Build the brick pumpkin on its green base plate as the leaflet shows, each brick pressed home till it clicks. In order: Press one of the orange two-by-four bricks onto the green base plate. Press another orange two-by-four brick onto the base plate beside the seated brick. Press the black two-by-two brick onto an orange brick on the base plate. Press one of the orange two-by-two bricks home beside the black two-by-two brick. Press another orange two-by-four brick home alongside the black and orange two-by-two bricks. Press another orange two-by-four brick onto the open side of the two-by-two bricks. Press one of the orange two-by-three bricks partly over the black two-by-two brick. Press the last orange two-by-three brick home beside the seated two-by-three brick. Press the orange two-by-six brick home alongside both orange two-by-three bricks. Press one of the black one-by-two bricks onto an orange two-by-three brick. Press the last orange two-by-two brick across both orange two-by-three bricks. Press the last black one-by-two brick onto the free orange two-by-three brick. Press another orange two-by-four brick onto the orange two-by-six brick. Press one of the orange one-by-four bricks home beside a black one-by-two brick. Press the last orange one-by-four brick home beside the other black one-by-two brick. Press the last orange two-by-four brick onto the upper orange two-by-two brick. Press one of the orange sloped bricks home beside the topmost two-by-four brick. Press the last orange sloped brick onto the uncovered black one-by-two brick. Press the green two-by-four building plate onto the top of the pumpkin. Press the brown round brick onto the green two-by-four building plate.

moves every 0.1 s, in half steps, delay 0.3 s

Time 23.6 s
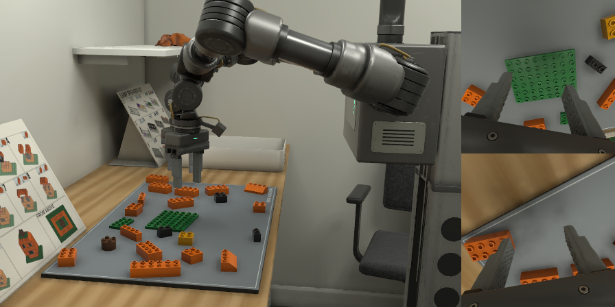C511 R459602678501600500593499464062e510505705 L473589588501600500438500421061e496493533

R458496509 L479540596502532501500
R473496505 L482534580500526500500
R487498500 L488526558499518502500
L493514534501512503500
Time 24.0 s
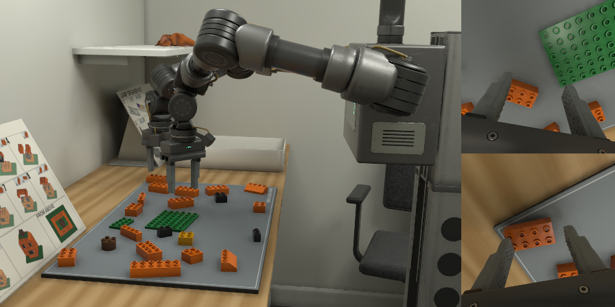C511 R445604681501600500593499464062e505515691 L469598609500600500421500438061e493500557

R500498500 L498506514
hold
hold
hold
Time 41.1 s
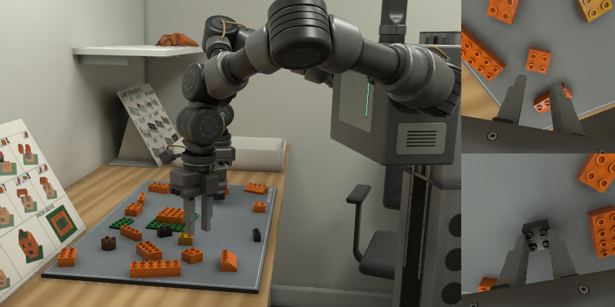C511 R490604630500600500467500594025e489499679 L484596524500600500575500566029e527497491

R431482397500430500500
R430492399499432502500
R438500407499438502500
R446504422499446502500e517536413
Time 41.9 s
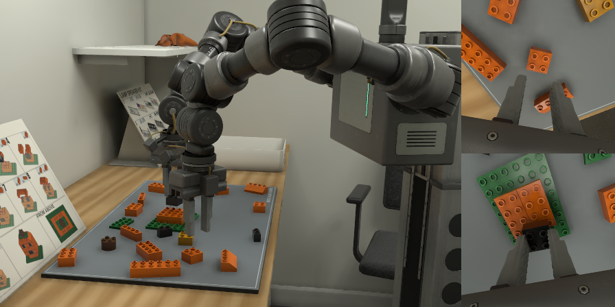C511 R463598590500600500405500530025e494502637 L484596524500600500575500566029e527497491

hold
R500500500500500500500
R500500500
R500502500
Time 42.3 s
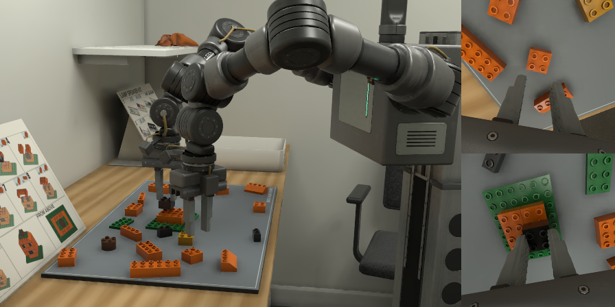C511 R461598587500600500403500524025e495503635 L484596524500600500575500566029e527497491

R502508501
R502512501
R502510501
R500506500
R498502499
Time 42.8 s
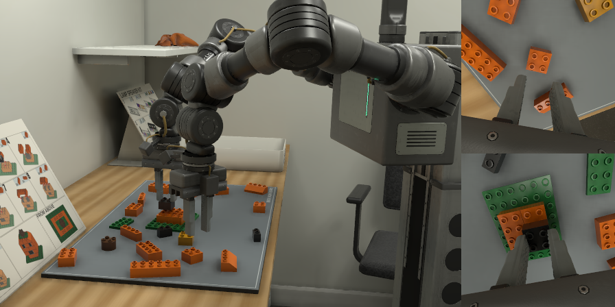C511 R461599587500600500403500524025e495504634 L484596524500600500575500566029e527497491

Re497512501
R501500498
hold
R501502503
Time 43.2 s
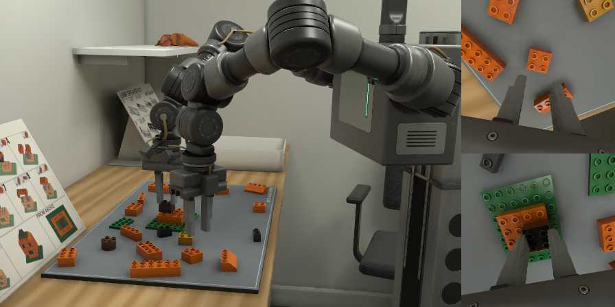C511 R461600587500600500403500524025e495505634 L484596524500600500575500566029e527497491

hold
hold
R500512500
R500528500
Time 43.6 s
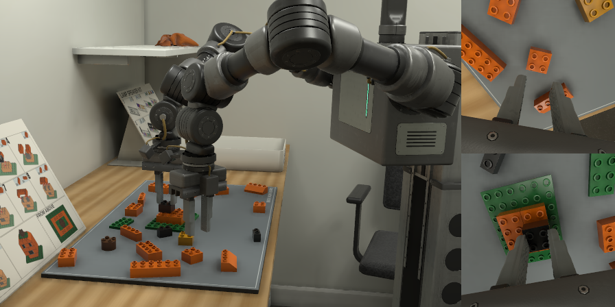C511 R461600587500600500403500523025e494506635 L484596524500600500575500566029e527497491

R500534500
R500532500
R500526500
R500510500
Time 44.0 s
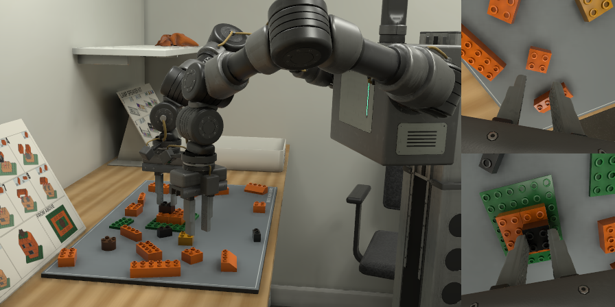C511 R461601587500600500403500524025e494507635 L484596524500600500575500566029e527497491

R500502500
hold
hold
R502502501
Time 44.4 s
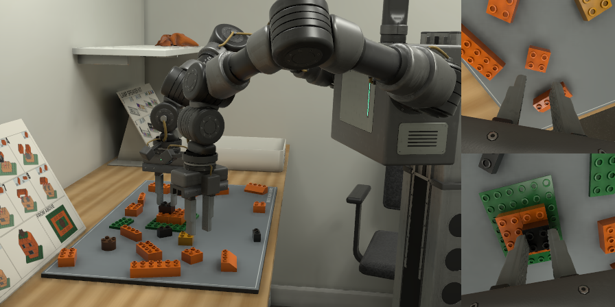C511 R461601587499600500403499524025e494507635 L484596524500600500575501566029e527497491

hold
R502502501501500498510 L499504502
L493518506
L487534509e482536509
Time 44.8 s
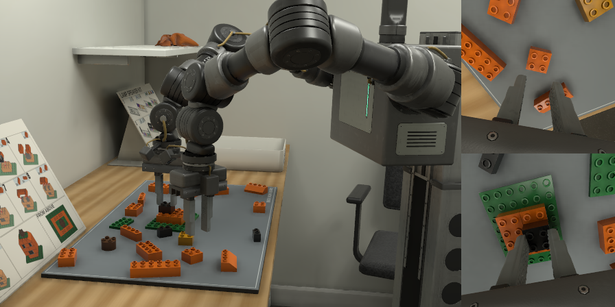C511 R461601587499600500403499524025e494507635 L484596524500600500575500566029e527497491

L487540509e485544504
L489538506e488540503
L494528504
L497522501
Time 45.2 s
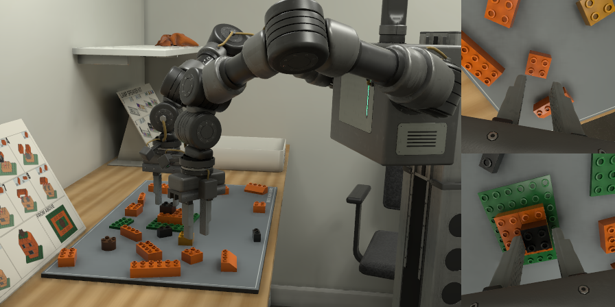C511 R461601587500600500403500524035e494507634 L482601525500600500575500566029e524502492

L499518502
L500514500500500500470
L500508500
hold
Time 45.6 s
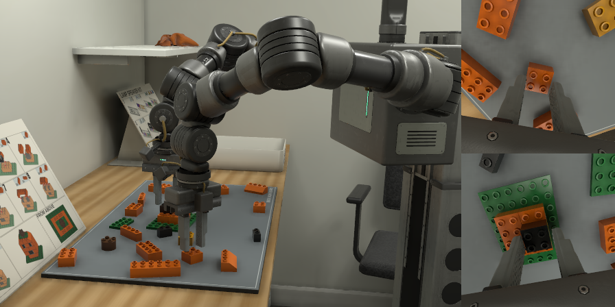C511 R461601587500600500403500524035e494507634 L481606526500600500575500566029e523506492

L500502500
R500500500 L500500500
R500492500 L500494500
R502482505499498502527 L500484504
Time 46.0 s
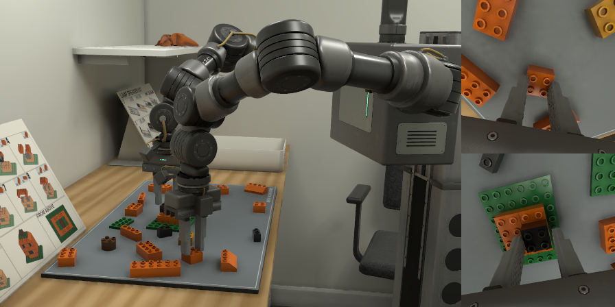C511 R461601587500600500403500524035e494507634 L481608526500600500575500566024e523507492

R511480529499492502500 L495472529500492500500
R525486560500486500500 L490464559500484500500
R538496593500476500500 L480458594500472500500
R547504612498470499500 L475458619500466500500
R550508620498468499500 L474462631500462500500
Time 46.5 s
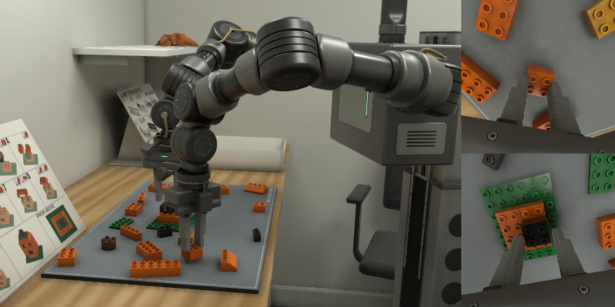C511 R463598590499600500402499520046e492502642 L481604529500600500573500569024e521505496

R553510622501468498500 L474466636500460500500
R554510620501468498500 L474476636500458500500
R554510620501468498500 L474484631500460500500
R553510622501468498500e511502618 L478494618500464500500e480508612
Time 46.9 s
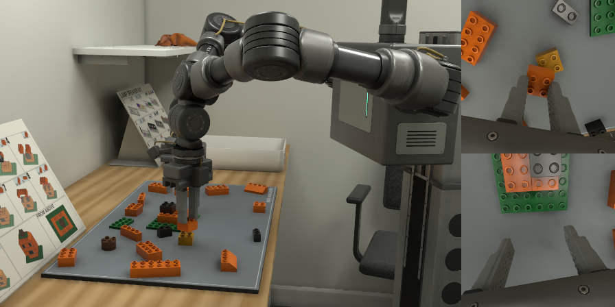C511 R471599610499600499400499503062e490498660 L476597549500600500557500582024e516503509

R550510619501470498500e516518622 L481500597500472500500e490502597
R546510605501472498500 L487504565500480500500e497496572
R539508587500476500500e522520590 L492502536e501494540
R526504557502484501500e517520563 L499500513502496501500
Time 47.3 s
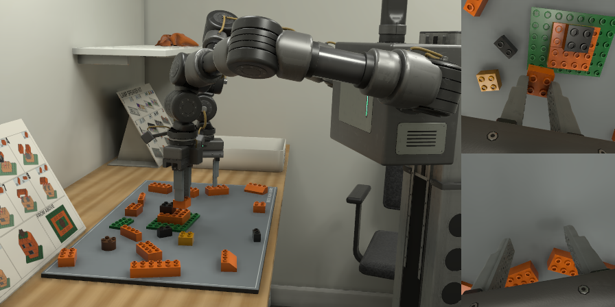C511 R481601634500600500402499480062e491496684 L471593575500600500532500595024e510504532

R516502532503492499500e509520537 L499500502
R505502513
hold
R502502501500500500500
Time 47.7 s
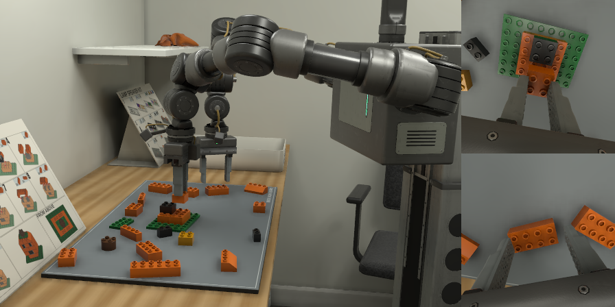C511 R489603652500600499407499464062e495500703 L470593585500600500523500597024e510504543

R502500501
hold
L503500499
L505502498
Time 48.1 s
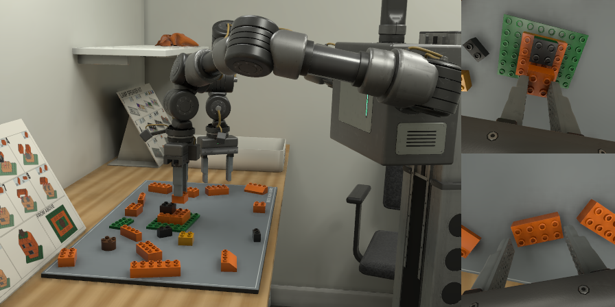C511 R490603653500600500407500463062e495501705 L470594585500600500523500597024e510504542

L506510496499500502500
L504522497
L500530500
L495528502
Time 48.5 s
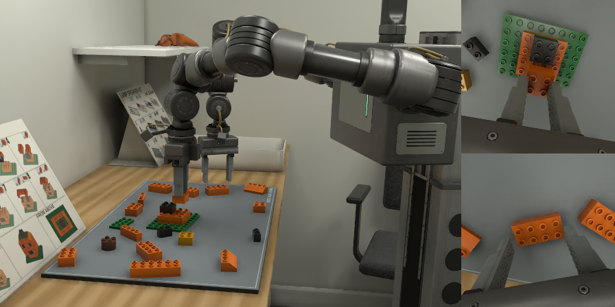C511 R490603654500600500407500463062e495501705 L470594585500600500523500597024e509504542

L495518502
L497510501
L500506500
hold
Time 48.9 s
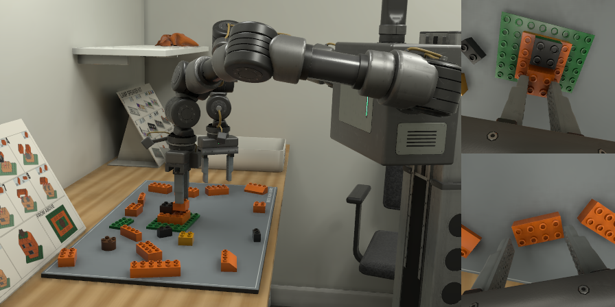C511 R490603654500600500407500463062e495501705 L470599585500600500523500597024e509507542

hold
L499500497
L499502497
hold
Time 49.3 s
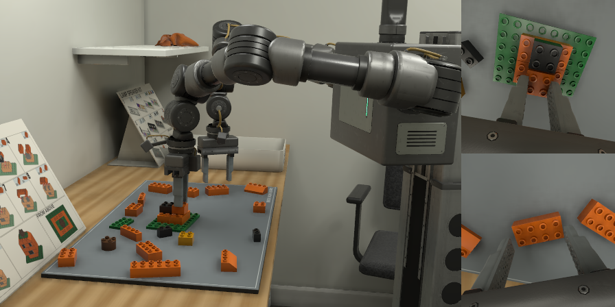C511 R490603654500600500407500463062e495501705 L470600585499600500523500597024e509508542

L502512501
L502526501
L502534501
L502532501
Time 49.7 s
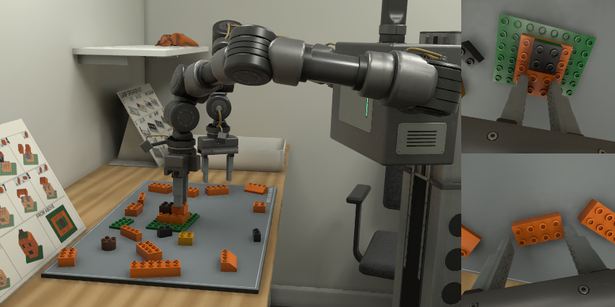C511 R490603654500600500407500463062e495501705 L470601585499600500523500597024e509509542

L502524501
L502510501
L502502501
hold
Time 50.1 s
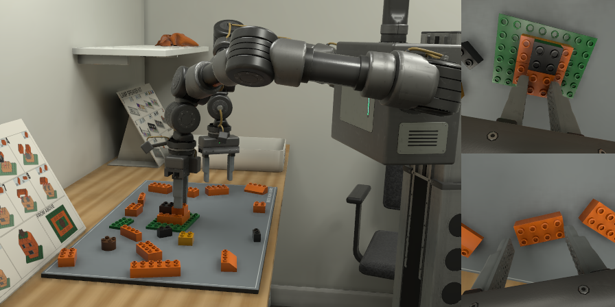C511 R491603654500600500407500463062e495501705 L470601585498600500523500597024e509509543

hold
hold
hold
R500514500 L500500500501500498510
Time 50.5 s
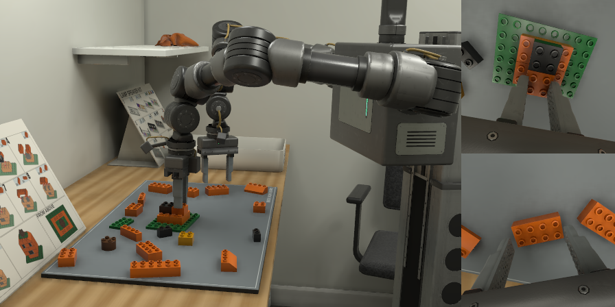C511 R490603654500600500407500463062e495501705 L470601585499600500523500597024e509509542

R500526500
R500528500
R498518499500498500460
R500508500500498500460
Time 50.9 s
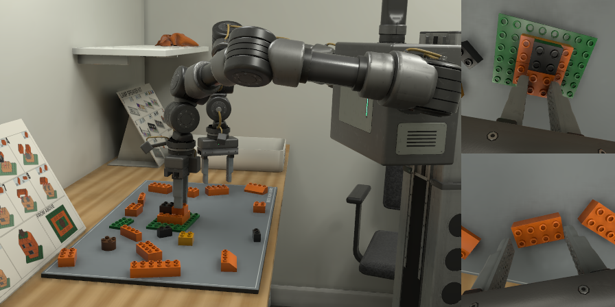C511 R490605654500600500407500463062e495503705 L470601585500600500523500597027e509509542

R500502500500500500460
R502502501500500500490
R500502500500500500490
R500494500500500500490 L500492500
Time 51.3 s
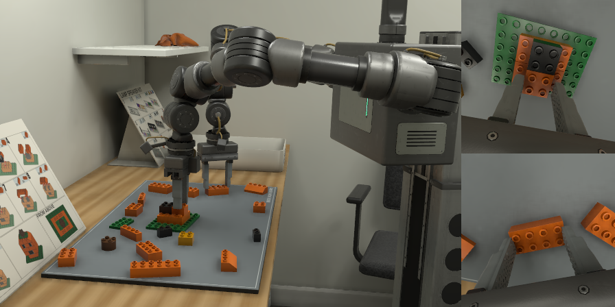C511 R490608654500600500407500462057e494505705 L470601585500600500523500597034e509509542

R499484497500502500500 L500482496500498500527
R491466476500508500500 L495480469500488500500
R483454452500514500500 L488486437500474500500
R472458423500522500500 L481496405500462500500
R466470402500528500500 L477502390500454500500
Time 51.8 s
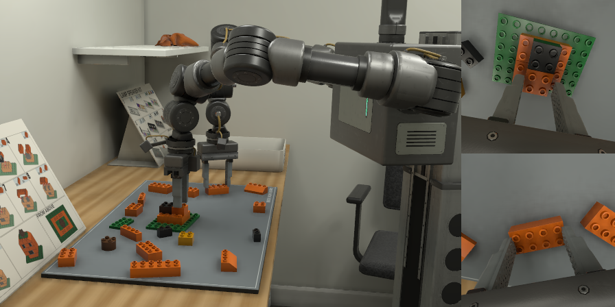C511 R490606654500600500407500463057e495504705 L470600585500600500523500597034e509508542

R462480394500530500500 L476510383500452500500
R461484395500530500500e484492398 L475514384500452500500
R461484395500532500500 L475516384500452500500
R462482394499532502500 L478514386498452499500
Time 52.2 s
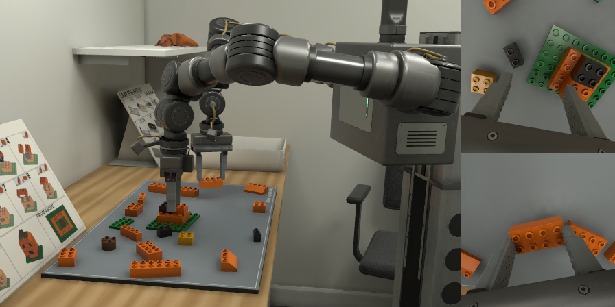C511 R484598637500600500402500479057e491499688 L465598565500600500495500600061e510509526

R461482391499532502500 L479514393498456499500
R461486395499530502500 L482512412500464500500
R465492404500528500500 L486508440499474502500
R470498418500526500500 L492504465499484502500
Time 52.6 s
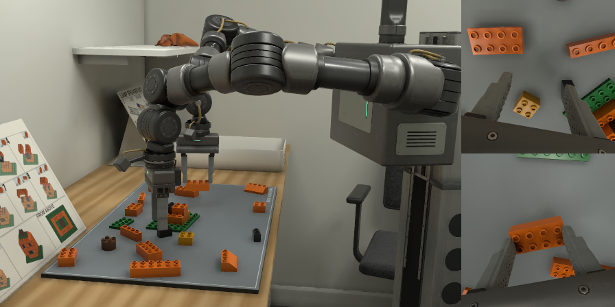C511 R477595619500600500400500498057e489499672 L461601545500600500466500594061e512512516

R479500441499518502500 L498502486
R487502465499510502500 L500500496
R493502486499504502500
hold
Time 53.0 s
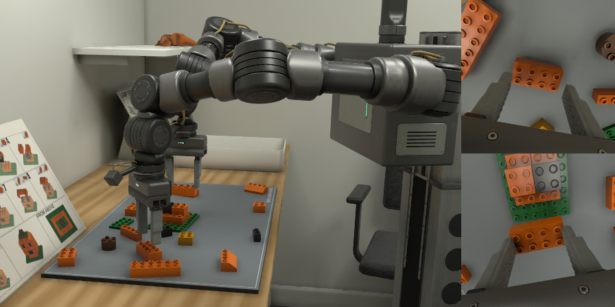C511 R469593597501600500402501520057e491502649 L458603530500600500447500585061e513514511

hold
R502500501
hold
R500508500
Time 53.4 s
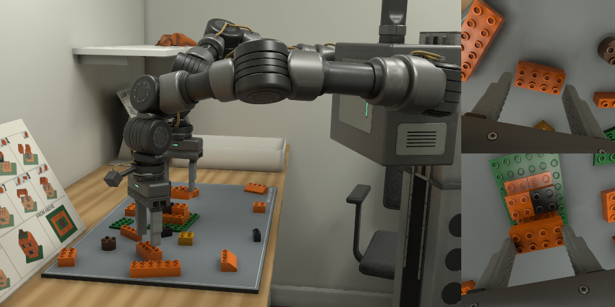C511 R468594594500600500403500523057e491502647 L458603530500600500447500585061e513514511

R498524499
R497532496
R498528495
R500518496
R501512498
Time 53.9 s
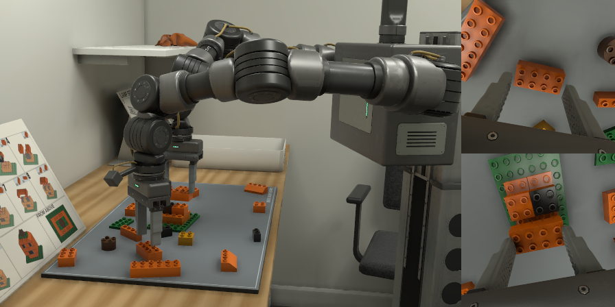C511 R468596594500600500403500523057e491504647 L458603530500600500447500585061e513514511

hold
R498502499
hold
R501502498
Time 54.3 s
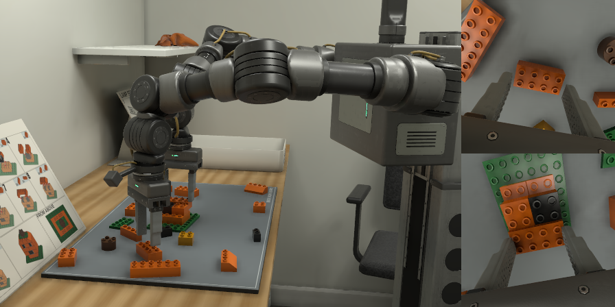C511 R467600593500600500403500523057e490507646 L458603530500600500447500585061e513514511

R503502499
R502504501
R500512500
R499526502
